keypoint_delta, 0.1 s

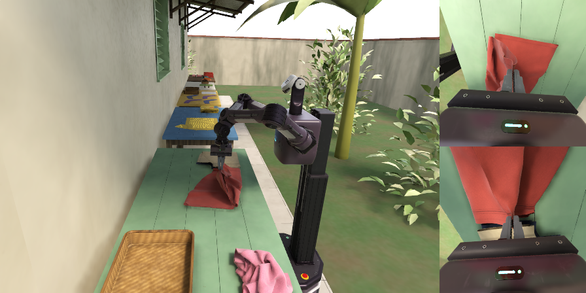R 41 731 1692, 0 100 0, -100 0 2, 4. L 23 610 1326, 0 100 0, -100 0 2, 3. Base. Camera 1625, 1 35 94, 100 -3 0

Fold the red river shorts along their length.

R500499500496500500505500500 L501500500495499500504499500 B500500500
